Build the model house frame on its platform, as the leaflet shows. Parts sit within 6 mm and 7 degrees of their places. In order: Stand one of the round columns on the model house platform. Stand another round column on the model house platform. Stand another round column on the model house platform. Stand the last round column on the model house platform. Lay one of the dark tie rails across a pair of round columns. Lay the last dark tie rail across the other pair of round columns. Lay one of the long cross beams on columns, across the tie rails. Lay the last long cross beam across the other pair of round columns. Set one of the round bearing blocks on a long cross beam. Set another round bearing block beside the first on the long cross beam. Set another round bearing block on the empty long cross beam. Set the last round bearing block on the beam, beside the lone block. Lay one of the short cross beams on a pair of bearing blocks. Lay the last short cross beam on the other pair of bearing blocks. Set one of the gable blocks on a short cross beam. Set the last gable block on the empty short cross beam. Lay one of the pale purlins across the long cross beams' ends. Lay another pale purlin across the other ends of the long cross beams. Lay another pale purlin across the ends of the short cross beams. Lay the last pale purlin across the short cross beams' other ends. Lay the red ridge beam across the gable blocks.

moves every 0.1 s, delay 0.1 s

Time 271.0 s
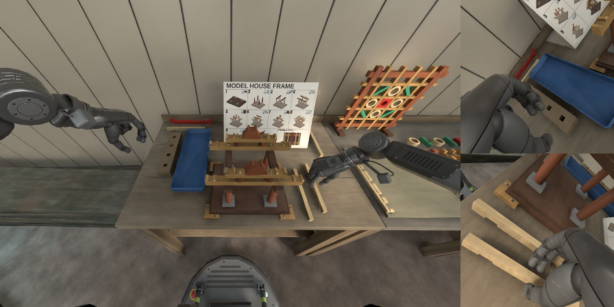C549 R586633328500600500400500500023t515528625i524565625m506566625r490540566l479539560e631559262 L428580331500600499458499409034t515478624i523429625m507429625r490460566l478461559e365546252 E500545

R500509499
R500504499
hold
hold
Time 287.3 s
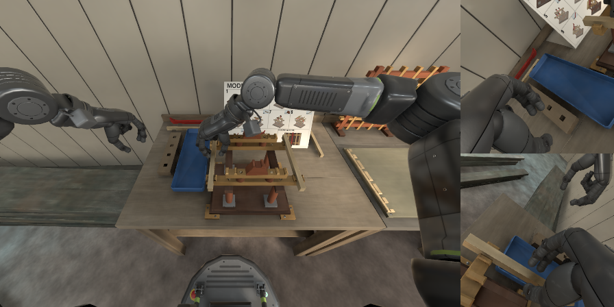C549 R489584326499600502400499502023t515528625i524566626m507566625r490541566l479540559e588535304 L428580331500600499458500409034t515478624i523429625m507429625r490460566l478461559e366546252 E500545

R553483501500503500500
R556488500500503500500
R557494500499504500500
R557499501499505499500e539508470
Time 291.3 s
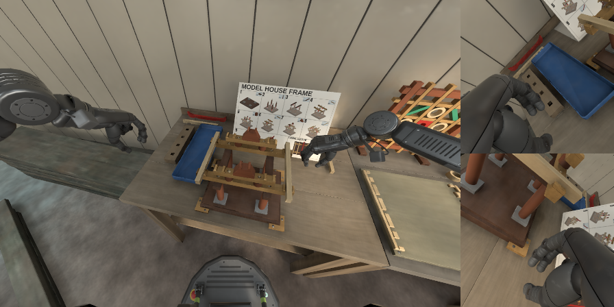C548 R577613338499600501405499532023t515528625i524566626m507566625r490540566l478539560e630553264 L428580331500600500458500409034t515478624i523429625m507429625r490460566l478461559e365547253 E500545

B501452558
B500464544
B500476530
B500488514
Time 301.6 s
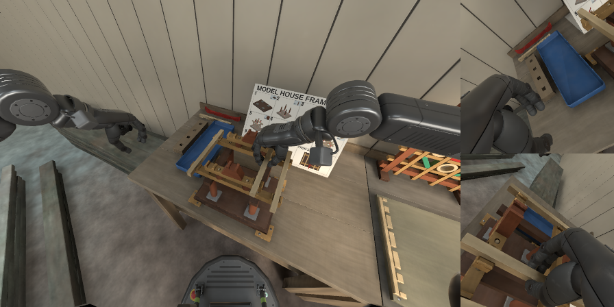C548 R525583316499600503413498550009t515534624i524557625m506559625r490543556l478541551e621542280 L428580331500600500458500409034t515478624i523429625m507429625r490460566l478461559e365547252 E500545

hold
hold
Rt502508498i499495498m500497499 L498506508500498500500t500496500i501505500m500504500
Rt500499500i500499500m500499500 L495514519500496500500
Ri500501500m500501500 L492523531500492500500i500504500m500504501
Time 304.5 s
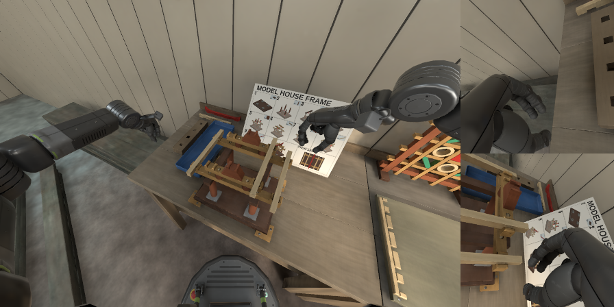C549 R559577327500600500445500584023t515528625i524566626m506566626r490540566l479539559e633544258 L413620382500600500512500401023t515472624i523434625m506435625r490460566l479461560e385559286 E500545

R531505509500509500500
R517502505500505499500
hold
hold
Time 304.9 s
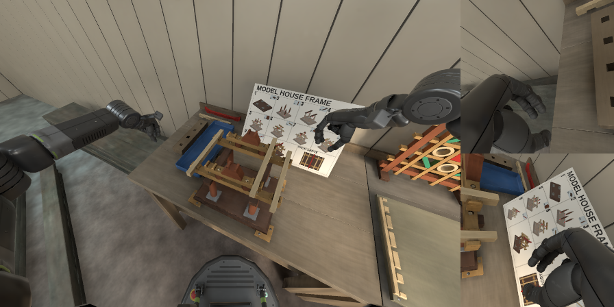C549 R572580331500600499457500590023t515528625i524566626m506566626r490540566l479539559e634546252 L413620382500600500512500401023t515472624i523434625m506435625r490460566l479461560e384559286 E500545

hold
hold
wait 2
R499498498
L499498499
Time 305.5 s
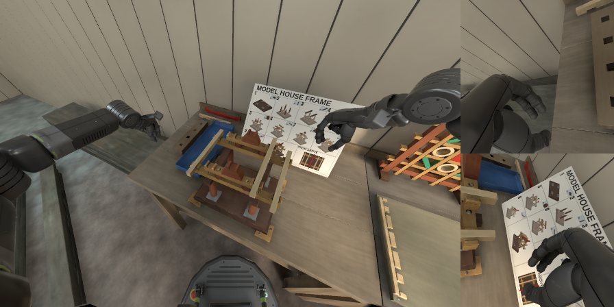C549 R572580331500600500457500590023t515528625i524566626m506566626r490540566l479539559e634546252 L413620382500600500512500401023t515472624i523434625m506435625r490460566l479461560e385559286 E500545

hold
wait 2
B500501499
B500505494
L500499499 B502512483
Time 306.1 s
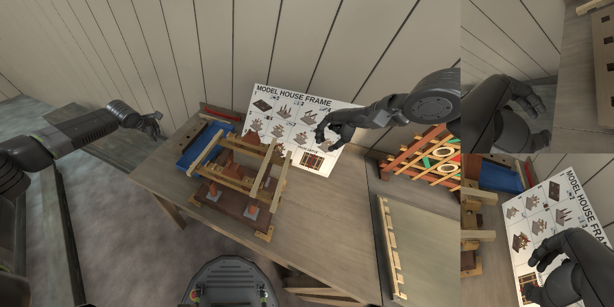C549 R572580331500600500457500590023t515528625i524566626m506566626r490540566l479539559e634546252 L413620382500600500512500401023t515472624i523434625m506435625r490460566l479461560e384559286 E500545

B503521469
B505531456
B506539446
B507545437
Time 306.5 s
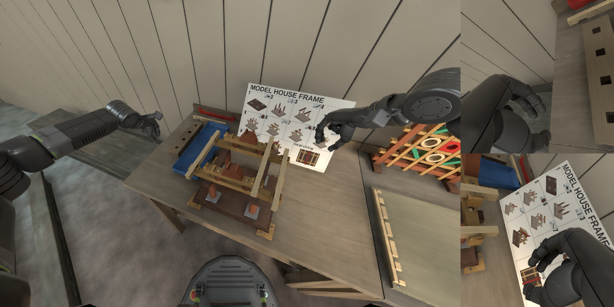C548 R572580331500600500457500590023t515528625i524566626m506566626r490540566l479539559e633546253 L412620382500600500512500401023t515472624i523434625m506435625r490460566l479461560e383559286 E500545

B508550429
B510554423
B511556420
B511557419
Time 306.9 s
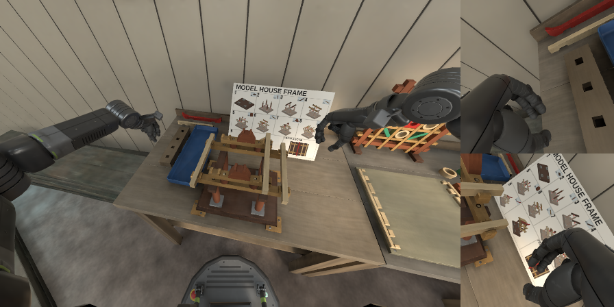C548 R572580331500600500457500590023t515528625i524566626m506566626r490540566l479539559e634546253 L413620382500600500512500401023t515472624i523434625m506435625r490460566l479461560e384559287 E500545

B510555421
B510553424
B509550429
B508545437
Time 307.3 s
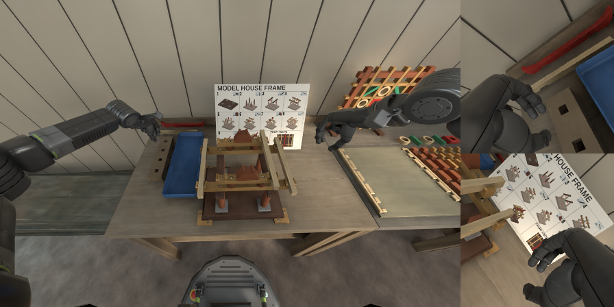C548 R572580331500600500457500590023t515528625i524566626m506566626r490540566l479539559e635546253 L413620382500600500512500401023t515472624i523434625m506435625r490460566l479461560e385559286 E500545

B506538445
R501500499 B504530456
B503522469
B502513482
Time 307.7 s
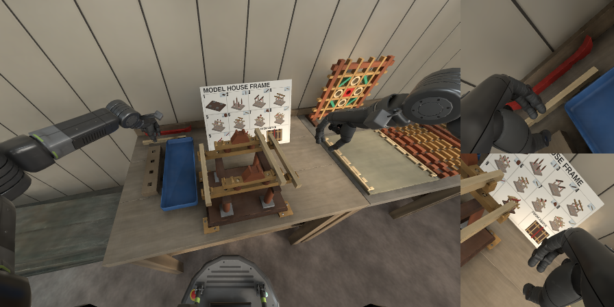C549 R572580331501600500457500590023t515528625i524566626m506566626r490540566l479539559e636546252 L413620382500600500512500401023t515472624i523434625m506435625r490460566l479461560e386559286 E500545

hold
hold
hold
hold
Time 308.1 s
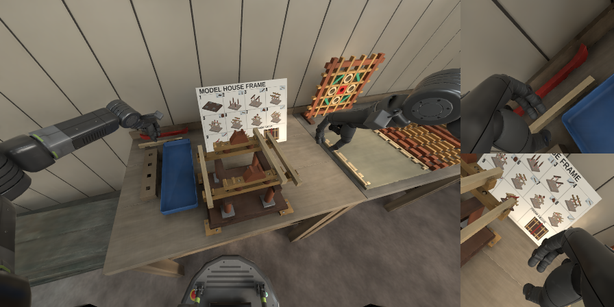C549 R572580331500600500457500590023t515528625i524566626m506566626r490540566l479539559e635546252 L413620382500600500512500401023t515472624i523434625m506435625r490460566l479461560e385558286 E500545

hold
hold
hold
hold
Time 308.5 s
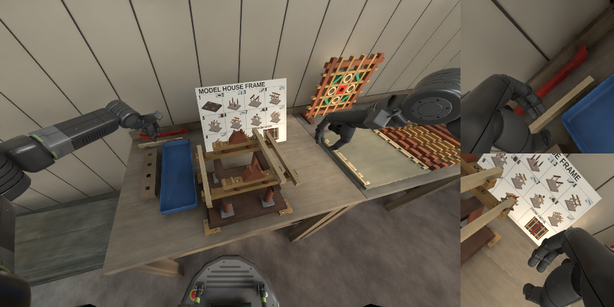C549 R572580331500600500457500590023t515528625i524566626m506566626r490540566l479539559e635546252 L413620382500600500512500401023t515472624i523434625m506435625r490460566l479461560e385559286 E500545

L495501506500497500500
L488504514500494500500
L484509518500492500500
L486512517501491500500
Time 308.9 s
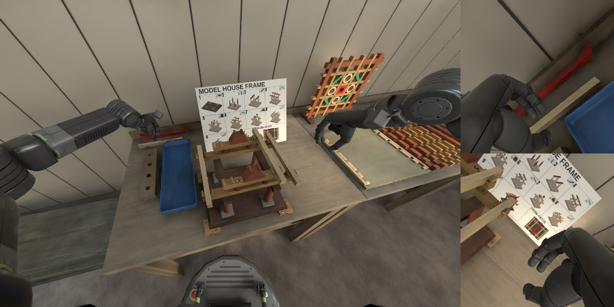C548 R572580331500600500457500590023t515528625i524566626m506566626r490540566l479539559e634546252 L411621385500600500516500401023t515472624i523434625m506435625r490460566l479461560e386559288 E500545

L491516511501493500500
L496516505
L499511501
L499504499
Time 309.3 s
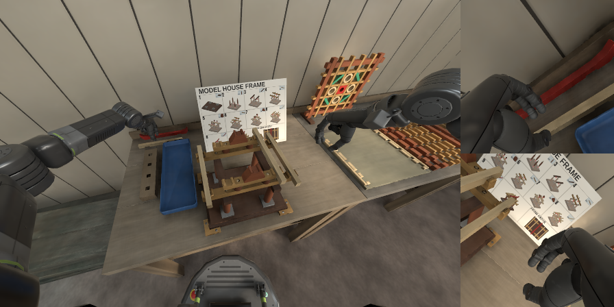C549 R572580331500600500457500590023t515528625i524566626m506566626r490540566l479539559e634546252 L407627390500600500524500403023t515472624i523434625m506435625r490460566l479461560e391562291 E500545

hold
L500499499500499500500
hold
hold
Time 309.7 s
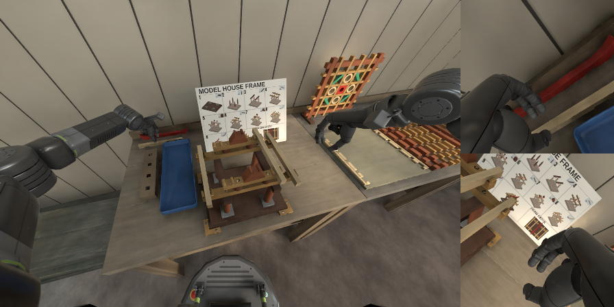C549 R572580331500600500457500590023t515528625i524566626m506566626r490540566l479539559e634546252 L407628390500600500525500403023t515472624i523434625m506435625r490460566l479461560e391563291 E500545

hold
L500505499
L500512499
L500518499
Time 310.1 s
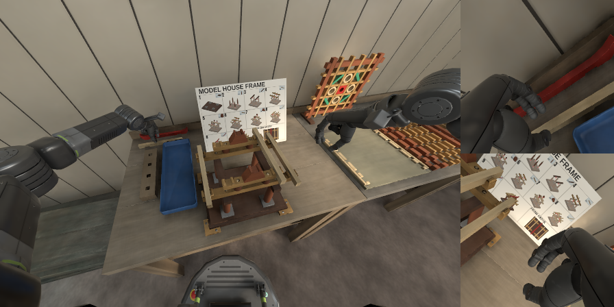C549 R572580331500600500457500590023t515528625i524566626m506566626r490540566l479539559e634546252 L407630390500600500525500403023t515472624i523434625m506435625r490460566l479461560e391563292 E500545

L500518500
L500513500
L500509499
hold
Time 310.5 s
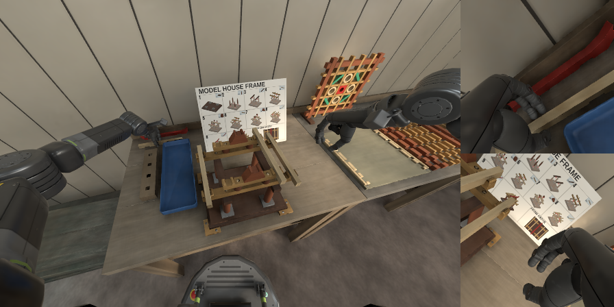C549 R572580331500600500457500590023t515528625i524566626m506566626r490540566l479539559e634546252 L407636390500600500525500403023t515472624i523434625m506435625r490460566l479461560e393567292 E500545

hold
L500499499
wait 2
Lt500495500i500504500m500505500
hold
Lt500495500i500505500m500505500
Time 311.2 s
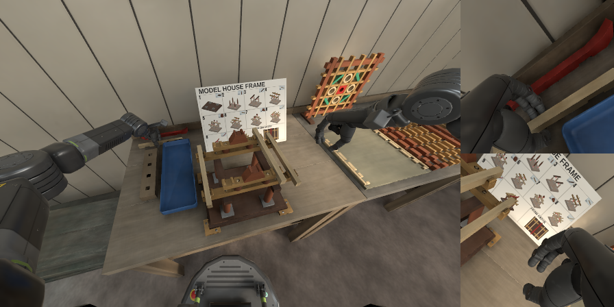C549 R572580331500600500457500590023t515528625i524566626m506566626r490540566l479539559e634546252 L407637390500600500525500403019t515471624i524436625m506437625r490460566l479461560e393567292 E500545

Lt500495500i500505500m500505500
Lt500496500i500505500m500505500
Lt500500499i500505500m500501500
Lt500496499i500501500m500502499
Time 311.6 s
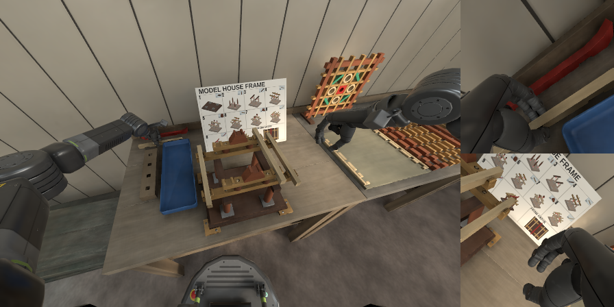C549 R572580331500600500457500590023t515528625i524566626m506566626r490540566l479539559e634546252 L407637390500600500525500403011t515468625i524441626m506441626r490460566l479461560e393567292 E500545

Lt501490497i499503499m500504498r500500498l500500498
Lt501484496i499505498m500506497r500500497l501500497
Lt502484495i499506497m500507497r500500497
L499495499500501500500i499507497m499508496r500500497l501499497
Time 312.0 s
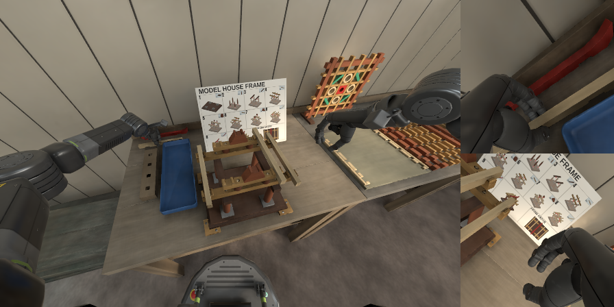C549 R572580331500600500457500590023t515528625i524566626m506566626r490540566l479539559e634546252 L407637390500600500525500403010t515466624i524442626m506442626r490460564l479461557e393567292 E500545

L499486499r500500497
L501473499500503500500r500500497l500500498e493485497
L503460497500506500500m500507497r500500497l500500498e490479496
L507452493500511500500
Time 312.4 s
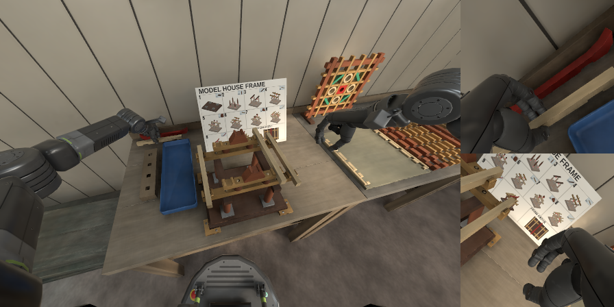C549 R572580331500600500457500590023t515528625i524566626m506566626r490540566l479539559e635546252 L407631390500600500522500403009t515466624i524442625m506442625r490460560l479460555e392565292 E500545

L513449489500514500500t501485495r500499497l500499498
L520451483500516500500
L527454477500517500500
L532461473500518500500r500499499l500499499
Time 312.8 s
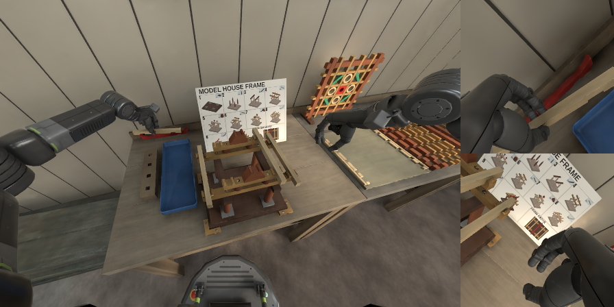C548 R572580331500600500457500590023t515528625i524566626m506566626r490540566l479539559e635546252 L413612385500600500504500400009t515466624i524442625m506442625r490459557l478460552e386557288 E500545

L535466471500519500500e489486489
L536471471499520500500e491487490
L537471471499520500500r499499499l500499499
L537471472499520499500
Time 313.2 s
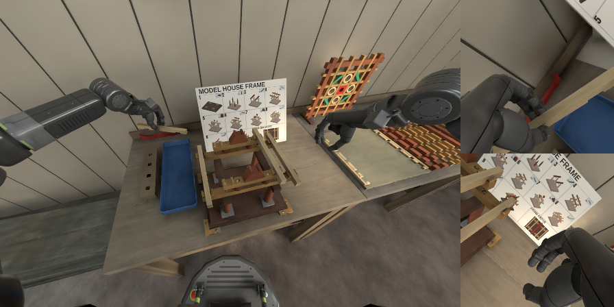C549 R572580331500600500457500590023t515528625i524566626m506566626r490540566l479539559e634546252 L427599374499600501478500402009t515466624i524442625m506442625r490459557l478459552e381551283 E500545

L535470473499520499500
L534471474499520499500
L533470475500520500500
L533472474500520500500
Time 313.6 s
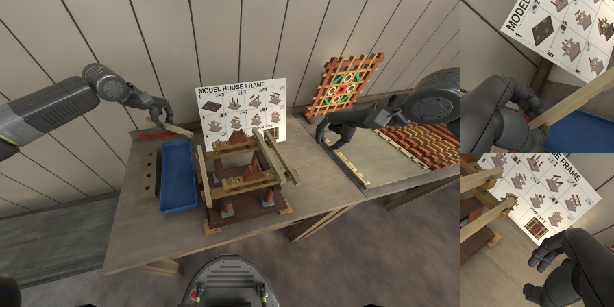C549 R572580331500600500457500590023t515528625i524566626m506566626r490540566l479539559e634546252 L440588364500600500453500412009t515466624i524442625m506442625r490458556l478458551e380548282 E500545

L533474473500520500500
L534476470499520499500e504491504
L535479468499519499500e505491505
L537483465499519500500e506492506
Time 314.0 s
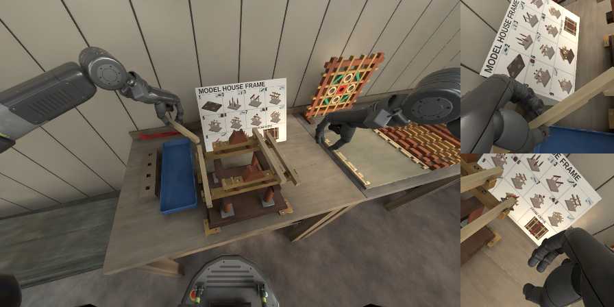C549 R572580331500600500457500590023t515528625i524566626m506566626r490540566l479539559e634546252 L454578353500600500431500428009t515466624i524442625m506442625r489458556l478458551e381545283 E500545

L539487464500519500500e508494508
L541490464500519500500
L542493464500519499500
L544495463499519499500
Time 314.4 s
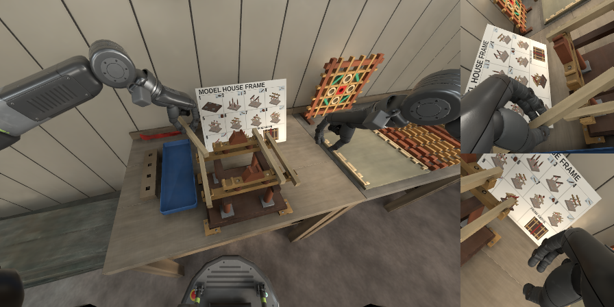C548 R572580331500600500457500590023t515528625i524566626m506566626r490540566l479539559e634546253 L469574340499600500415500448009t515466624i524442625m506442625r489458556l478458551e384543286 E500545

L545497464499517500500
L543499466500515500500
L539501470500512500500e519496516
L529505477500509499500e516497512
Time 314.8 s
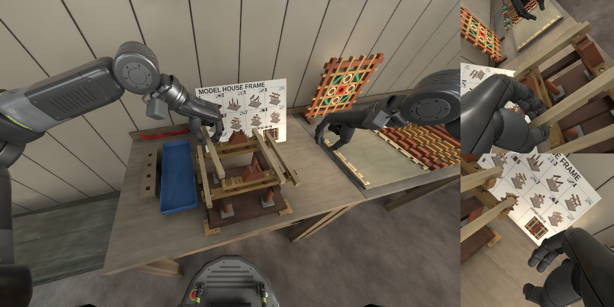C548 R572580331500600500457500590023t515528625i524566626m506566626r490540566l479539559e634546252 L487573326499600500405499469009t515466624i524442625m506442625r489458556l478458551e391542293 E500545

L517509486
L506509493500502499500
L501505497
L499501499
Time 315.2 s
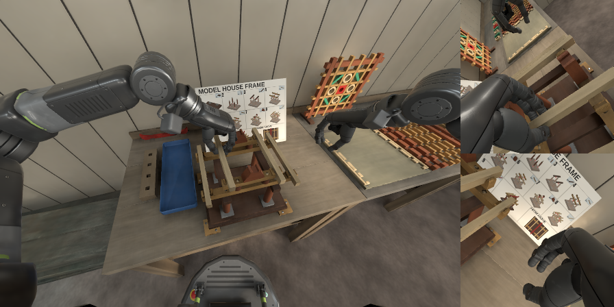C548 R572580331500600500457500590023t515528625i524566626m506566626r490540566l479539559e634546252 L493576321500600500403500475009t515466624i524442625m506442625r489458556l478458551e396542296 E500545

hold
hold
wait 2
L498499500
hold
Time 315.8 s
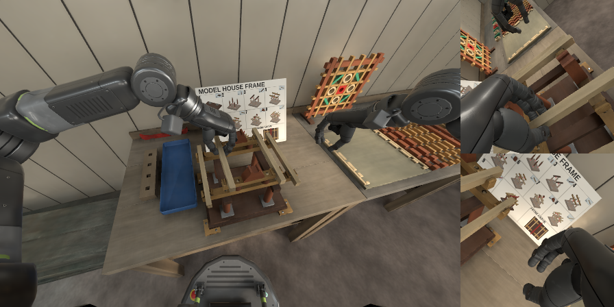C548 R572580331500600500457500590023t515528625i524566626m506566626r490540566l479539559e634546252 L493577321500600500403500475009t515466624i524442625m506442625r489458556l478458551e396542296 E500545

L498499499
hold
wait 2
L499503500501501499500
L499507500
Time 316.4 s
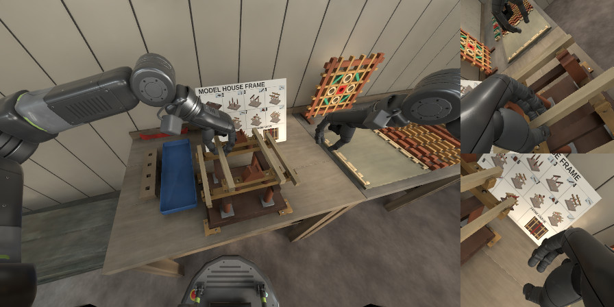C548 R572580331500600500457500590023t515528625i524566626m506566626r490540566l479539559e634546252 L493577321500600500403500475009t515466624i524442625m506442625r489458556l478458551e395542296 E500545

L498511500501501499500
L499512500
L499512499
L499510499
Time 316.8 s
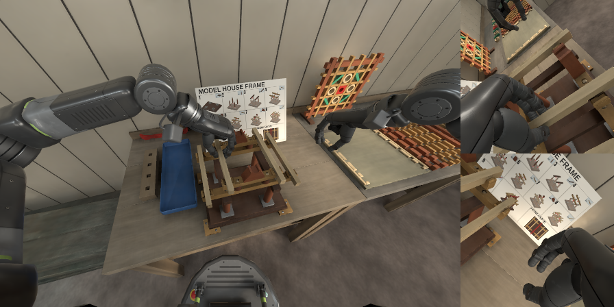C548 R572580331500600500457500590023t515528625i524566626m506566626r490540566l479539559e634546252 L493581322501600501403501476009t515466624i524442625m506442625r489458556l478458551e395545296 E500545

L499506499
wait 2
Lt501489497i499506498m500506498r500499500
Lt500496499i500502499m500502499
Lt500501500i500499500m500499500r500501500
Lt500501500i500499500r500501500
Lt500502500i500498500m500498500
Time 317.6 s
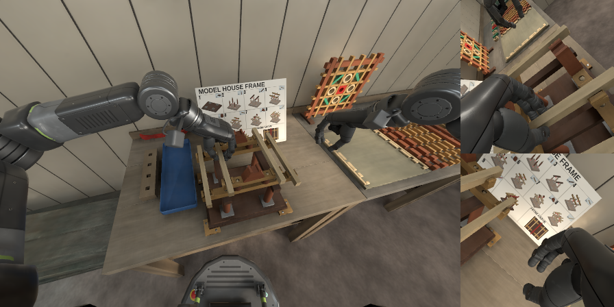C548 R572580331500600500457500590023t515528625i524566626m506566626r490540566l479539559e634546252 L493583322501600501403501476012t515467625i524440625m507441626r490458556l478458551e395547296 E500545

Lt500502500i500498500m500498500
Lt500505500i500495500m500494500r500500501l500501501
Lt500503500r500502503l501503503
Lt500502500r500501506l500501503
Li500498500r500501504l501501505
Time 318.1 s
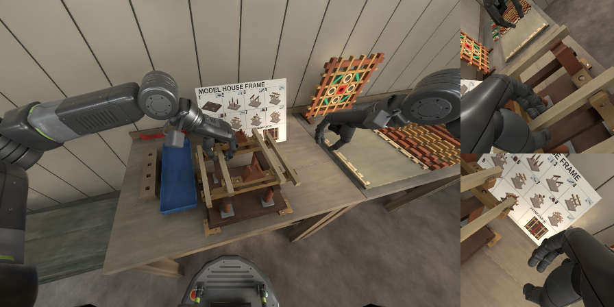C548 R572580331500600500457500590023t515528625i524566626m506566626r490540566l479539559e634546252 L493583322501600501403501476022t515472625i524435625m507435626r490460558l478460553e395547296 E500545

L499497499r500500503l501501504
L498489499r500500502l500500503
L497480500r500500502l500500502
L490477505500497499500r500500502l500500502
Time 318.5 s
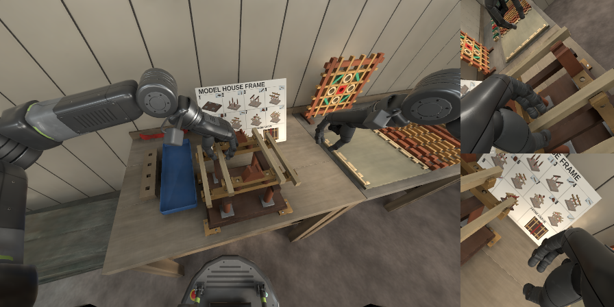C548 R572580331500600500457500590023t515528625i524566626m506566626r490540566l479539559e634546252 L493581322501600501403501476023t515472625i524434625m507434626r490460563l478460557e395546296 E500545

L481481511500494499500r500500502l501501502
L467489520500490500500r500500502
L457496526500487500500r500500502e477500480
L453507529500484500500e476503478
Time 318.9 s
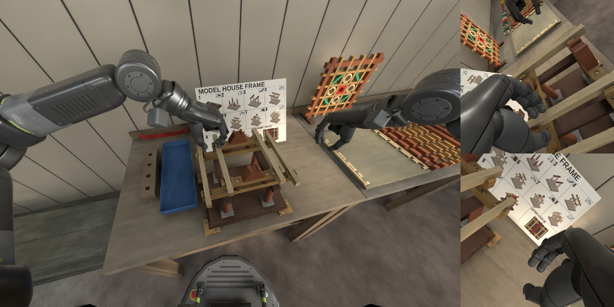C548 R572580331500600500457500590023t515528625i524566626m506566626r490540566l479539559e634546252 L484575327501600501406502467023t515472625i524434625m507434626r490460565l479461559e391544293 E500545

L453516529500482500500e478505478
L456524527499481500500
L457527526500480500500
L458529525500481501500
